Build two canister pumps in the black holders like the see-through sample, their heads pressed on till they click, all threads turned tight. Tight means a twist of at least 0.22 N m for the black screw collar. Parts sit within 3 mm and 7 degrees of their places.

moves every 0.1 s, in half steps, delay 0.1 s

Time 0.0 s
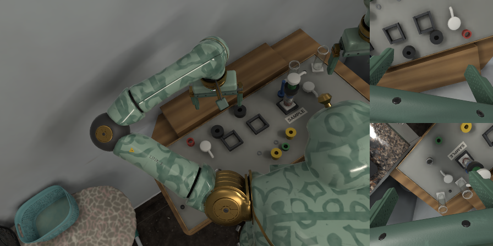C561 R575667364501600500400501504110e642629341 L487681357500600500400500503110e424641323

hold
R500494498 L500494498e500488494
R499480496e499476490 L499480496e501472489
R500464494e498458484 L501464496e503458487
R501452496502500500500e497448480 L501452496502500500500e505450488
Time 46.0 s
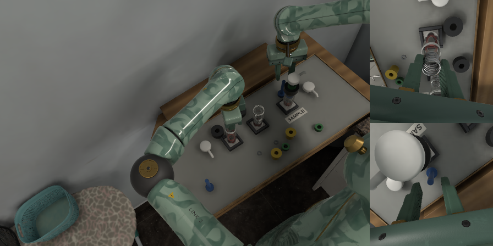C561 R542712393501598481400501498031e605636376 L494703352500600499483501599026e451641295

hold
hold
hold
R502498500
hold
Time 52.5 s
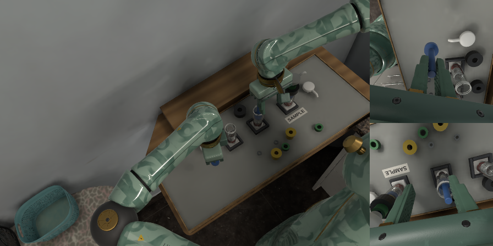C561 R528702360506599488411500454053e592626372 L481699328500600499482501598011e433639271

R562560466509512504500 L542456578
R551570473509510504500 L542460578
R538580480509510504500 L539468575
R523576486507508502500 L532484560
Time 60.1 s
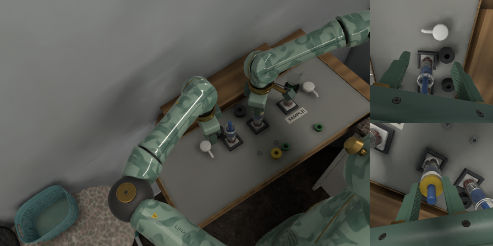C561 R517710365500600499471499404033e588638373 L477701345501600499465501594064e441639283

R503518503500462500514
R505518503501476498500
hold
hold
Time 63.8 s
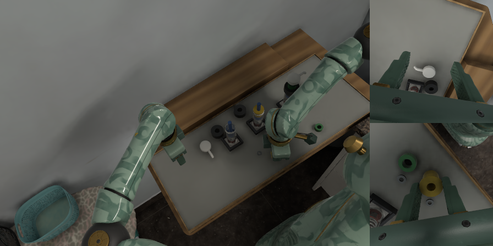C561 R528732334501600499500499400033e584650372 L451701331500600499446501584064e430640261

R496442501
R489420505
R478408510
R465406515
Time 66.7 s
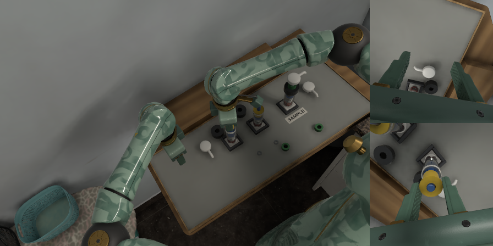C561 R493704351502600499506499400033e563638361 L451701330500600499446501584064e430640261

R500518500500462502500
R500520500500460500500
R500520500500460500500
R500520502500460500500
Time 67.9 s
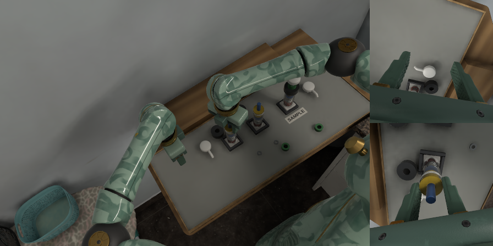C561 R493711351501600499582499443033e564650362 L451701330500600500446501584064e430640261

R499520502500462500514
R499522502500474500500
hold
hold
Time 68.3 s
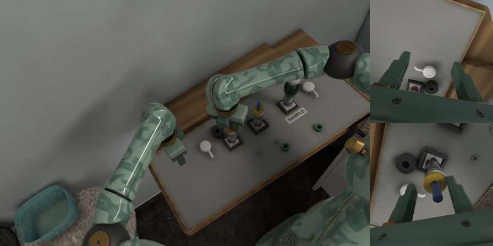C561 R492711351501600499593498462047e563651362 L451701330500600500446501584064e430640261

R504516501 L503500503500498500500
R504492501 L509506510500486500500
R503462503 L515512517500472500500
R505432503 L517514520500464500500
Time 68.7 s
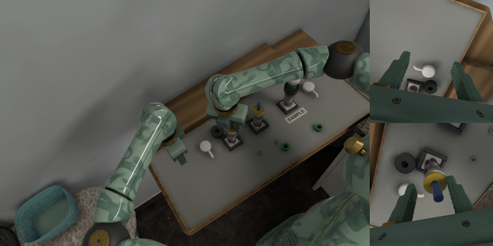C561 R493710351502600499593498463047e564651362 L452702331501600500442501582064e430640262

R516426498500500502497 L521514517500462500500e510492524
R545452499 L521512517500464500500e513488528
R575484504 L519512520500464500500e510496522
R595512507 L521514517500462500500e510500522
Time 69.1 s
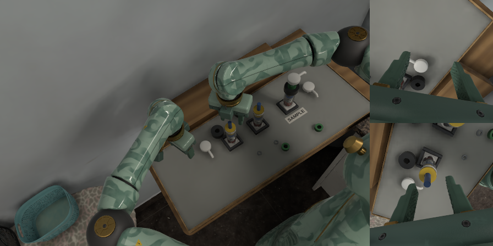C561 R499697352501600500593500463044e573642368 L456705336501600499420501560064e433638270

R599530508500498498500 L518514516500462502500
R598534506 L517510518502464501500
R600540504 L516514515500464500500
R598542506500498498500 L518514516500462500500
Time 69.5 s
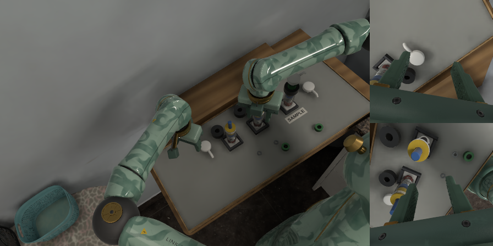C561 R518702353500600500593500464044e588644373 L460708340500600499407500537064e435638273

R598542506 L517512516500462500500
R598542506 L517512516500464500500
R598542504 L516512515502464500500
R596544505500498498500 L516512515502462500500
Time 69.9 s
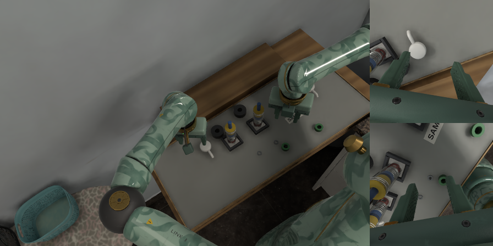C561 R542712355501600500593499464044e614652376 L464711344500600499400501506064e438638279

R592548506 L516512515500462500500
R586556505 L517512516500462500500
R575562504500498500500 L517512516500464502500
R550560502 L516512515500464502500
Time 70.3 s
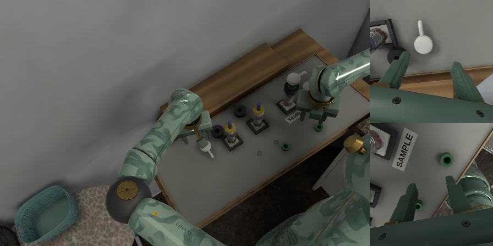C561 R561724356501600499594499466044e633659371 L468714347501600499403500477064e442638284

R525548500 L516510515500464500500
R508528500500500498500 L516512515502462500500
L515512517502462500500
L517512516500464500500
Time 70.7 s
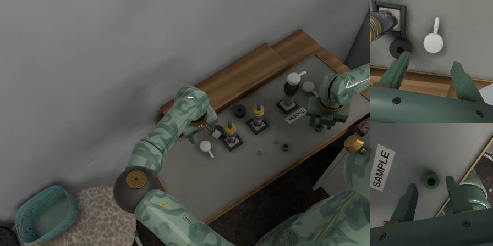C561 R567732356501600499594499466044e636662369 L471717350500600499412500453064e444638287

L517512516500464500500
L516512515500464500500
L516512515500462500500
L517514516502462500500e522496521
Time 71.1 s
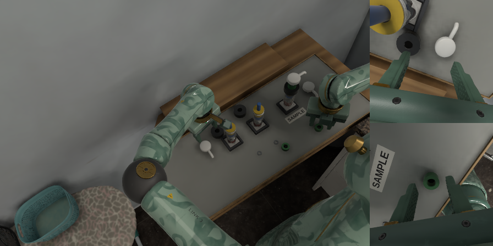C561 R567732356501600499594499466044e636662370 L474719354500600499428500430064e448638292

L518516516502464501500
L518516516500464502500
L517516516500464500500
L515520517500462500500
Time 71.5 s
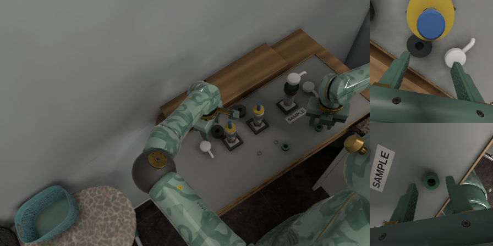C561 R567732356501600499594499466044e636662370 L479724359500600499455499411064e455639298

L514522515500464500500
L513524509502470500500
L507524504502476500500
L502516501500486500500
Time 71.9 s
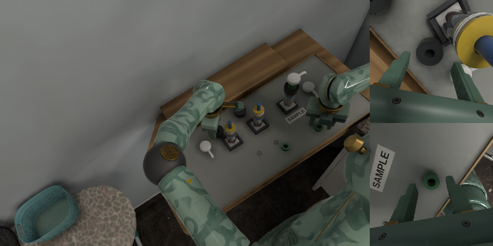C561 R567732356501600499594499466044e636662370 L481728361501600499476499403064e458641301

hold
hold
L500498500
L500500500
L502512501
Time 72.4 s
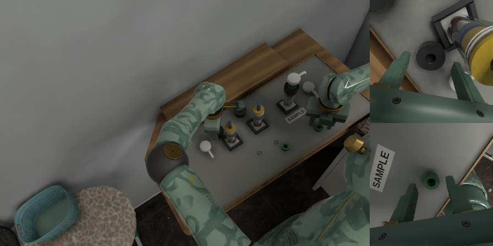C561 R566732356501600499594499466044e636662370 L481730362501600499483499402064e459642301

L502524501
L502528500
L502524500
L502514500
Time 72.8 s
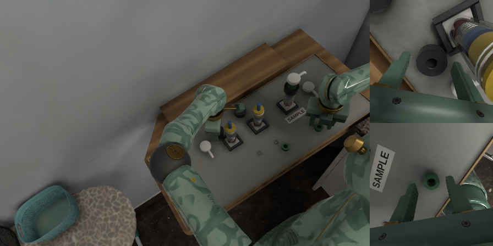C561 R566732356501600499594499466044e636662370 L482735362501600499483499402064e460647302

L500508498
hold
L500500500
L502498500500500500460
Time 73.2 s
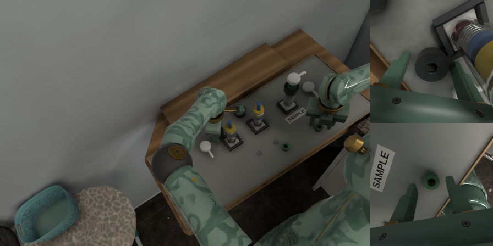C561 R567732356501600499594499466044e636662370 L482737362501600499482499402064e460647302

L502498500500500500460
L500498500502500500460
L500500498502500500490
L500496498500500500490
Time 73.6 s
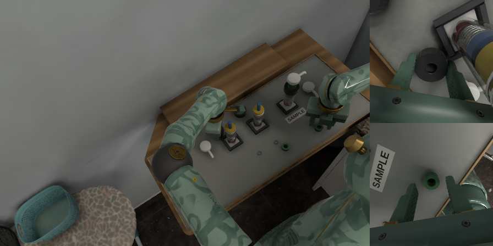C561 R567732356501600499594499466044e636662370 L482737362501600500482500402045e460647302

L500474500500500500490
L502448500
L501426498
L501410498
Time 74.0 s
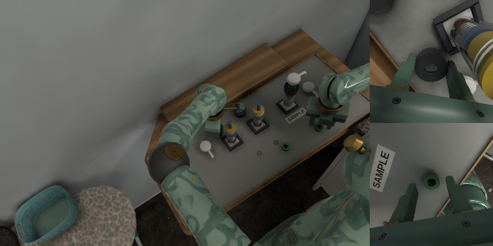C561 R566732356501600499594499466044e636662370 L482729362501600500482500402045e458641301

L501404498498498500500e500436492
L505404497
L509404494
L512406489
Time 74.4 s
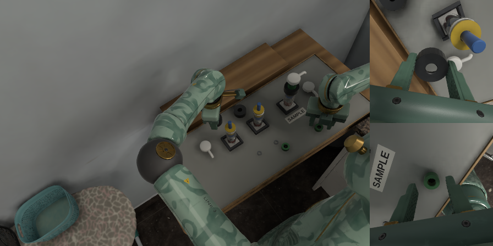C561 R566732356501600499594498466044e636662369 L483711362501600500483500401045e458630298

L518416483
L528434479
L538468472
L545500466
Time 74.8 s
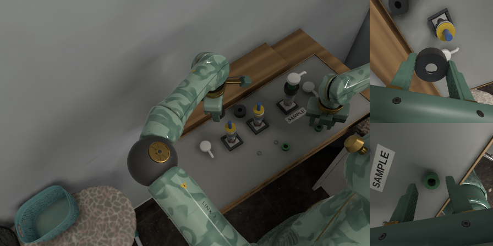C561 R566732356501600499594498466044e636662369 L487693358501600500483500401045e458618294

L534522473
L520530483
L508522492
hold
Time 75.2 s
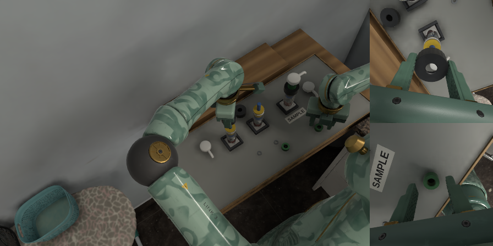C561 R566732356501600499594499466044e636662369 L494697352500600499483499401045e458617294

hold
hold
L498516500
L498536499502500500500
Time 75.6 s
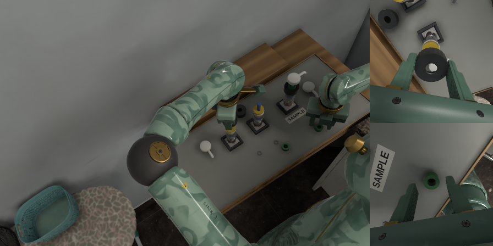C561 R567732356501600499594499466044e636662369 L494699352500600499483499401045e458618295

R500500500 L498548499
L500548498
L500540500
L500528500
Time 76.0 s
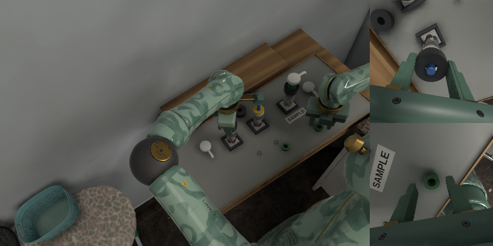C561 R566732356501600499594499466044e636662369 L494708352501600500483500401045e457623296

L502516500
L500508498500508500500
L500506500500546498500
L500506500500586498500
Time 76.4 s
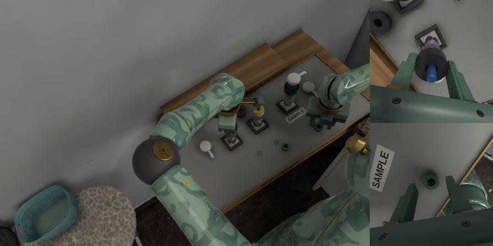C561 R567732356501600499594499466044e636662369 L494710352500600500476500403045e457625297

L500506498501604498500
L500508498502608500500
L500508500500610500500
L498506500500610498500
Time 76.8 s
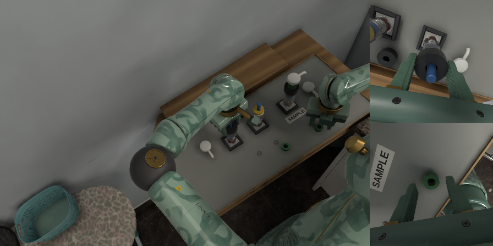C561 R567732356501600499594499466044e636662369 L494710352500600500410500457045e453634296

L498506500500608498500
L500508500500608500500
L500508500500610500500
L498508499500610500500
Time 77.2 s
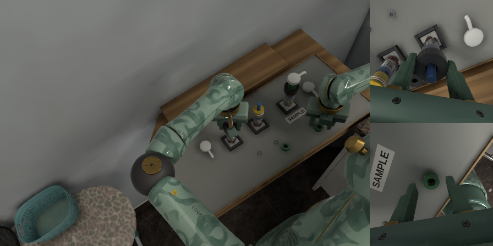C561 R567732356501600499594499466044e636662369 L494710352501600500404501526045e452639295

L498506500500610500500
L498506500500608500500
L500506500500608500500
L500506500500610500500
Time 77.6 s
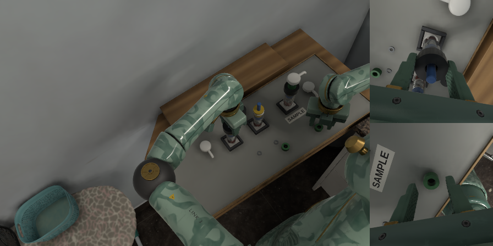C561 R567732356501600499594499466044e636662369 L494711352501600500453501589045e451646294

L500506500500610500500
L500506500500608500500
L500506500500608500500
L500506500500610500500
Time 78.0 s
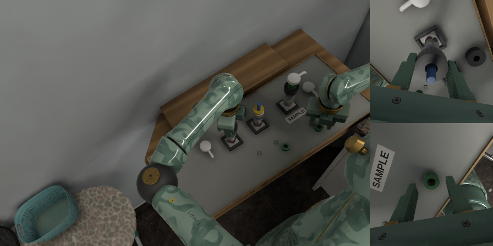C561 R567732356501600499594499466044e636662369 L494711352501600499543500590045e451654294

L500506500500610500500
L500506500500610500500
L500506500502608500500
L500506500502608500500
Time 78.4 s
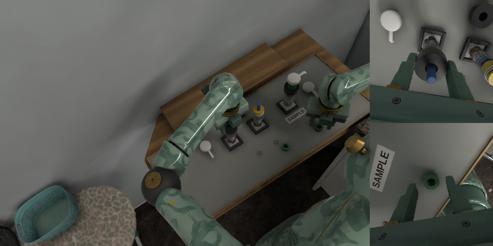C561 R567732356501600499594499466044e636662369 L494711352501600499592499540045e451658294

L500506500500610500500
L500506500500610500500
L500506500502608500500
L500506500502608500500
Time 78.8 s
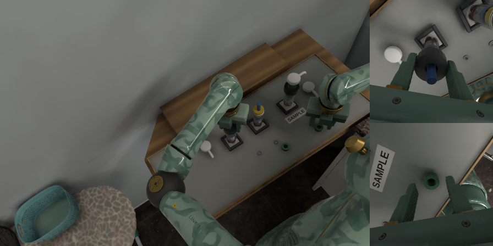C561 R567732356501600499594499466044e636662369 L494711352501600499592498460045e452664293

L500506500500610500500
L500506500500602500500
L500506500502564500500
hold
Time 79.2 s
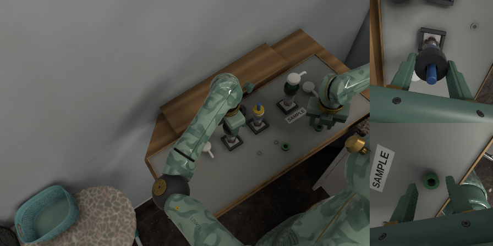C561 R567732356501600499594499466044e636662369 L494711352501600499540499408045e454669293

hold
hold
L500506500500502500513
hold
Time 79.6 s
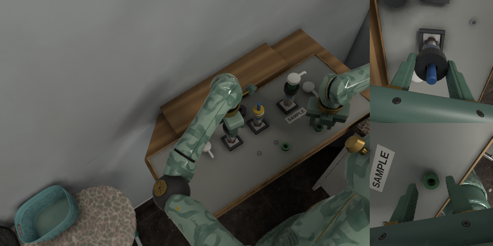C561 R567732356501600499594499466044e636662369 L494711352501600499536499407047e455670293

hold
hold
hold
L500498500
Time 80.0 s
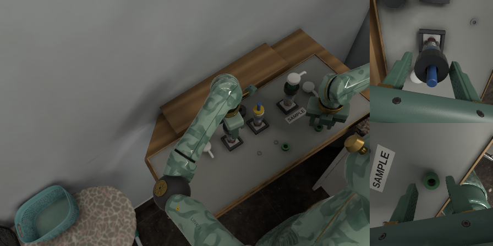C561 R567732356501600499594499466044e636662369 L494712352501600499535499406058e455671293

L500498500500476502500
L500498500500434502500
L500498500500404500500
L500498498502396500500
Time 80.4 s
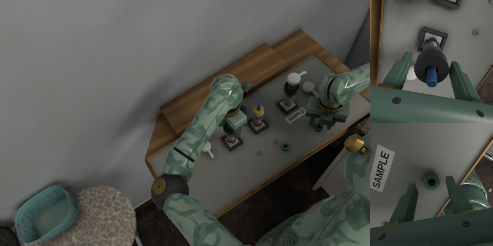C561 R567732356501600499594499466044e636662369 L494712353501600499564499423058e454669293

L500498498502396500500
L500498498500396500500
L500500500500396498500e495480503
L500500500500396500500
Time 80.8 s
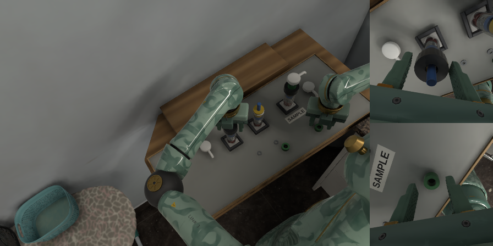C561 R566732356501600499594499466044e636662369 L494712352501600500600499492058e452662293

L500498498500396500500
L502498500500396500500
L502500500500396500500
L500498500500396500500
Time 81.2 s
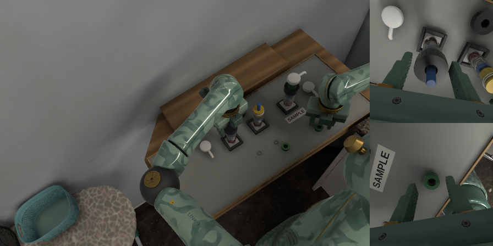C561 R566732356501600499594499466044e636662370 L494712352501600500575500566058e451657294

L500498498500396500500
L500498498500396500500
L500498498500394500500
L502500500500394500500
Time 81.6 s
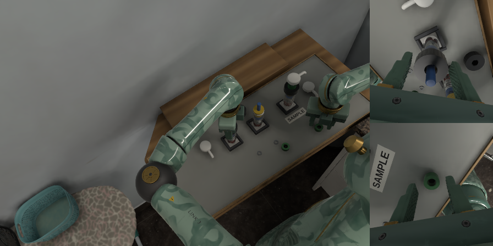C561 R566732356501600499594499466044e636662370 L493712352501600500495500600058e450649294

L502500500500396500500
L500498500500396500500
L500498498500396500500
L501500498500396500500
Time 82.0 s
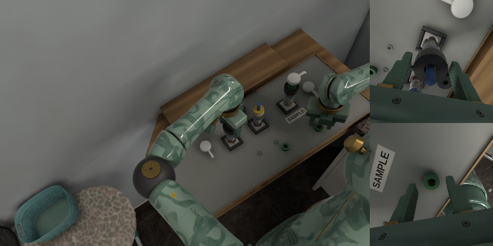C561 R566732356501600499594499466044e636662370 L494712353500600500425501566058e451643295

L501500498500396498500
L500498500500396500500
L500498500500396500500
L500498498500396500500
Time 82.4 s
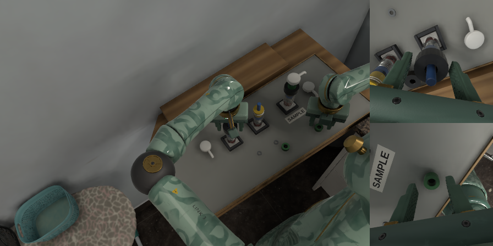C561 R566732356501600499594498466044e636662370 L494712353501600499400501502058e452639296

L500498498500396500500
L500498500500396500500
L500500500500420500500
L500500498500462500500
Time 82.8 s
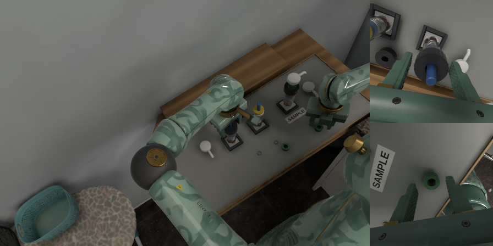C561 R566732356501600499594499466044e636662370 L494712353501600500427500432058e454632296

hold
hold
L502498500500500500460
L502498500500500500460
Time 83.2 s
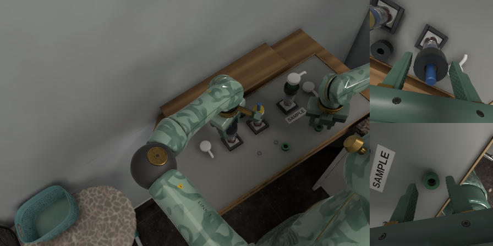C561 R566732356501600499594499466044e636662370 L493712352501600500434500425053e455631296

L500500500500502500460
L500500498500502500490
L500498498500508500490
L500500500500544500490
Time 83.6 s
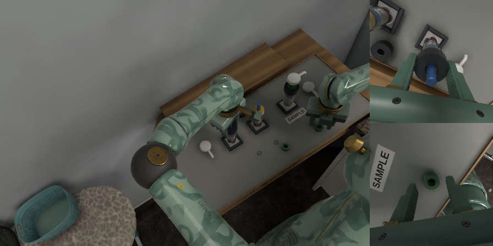C561 R567732356501600499594499466044e636662370 L494712352501600499432500427045e455631296

L502500500500584500500
L500500500502600500500
L500500500502604500500
L500500500500604500500
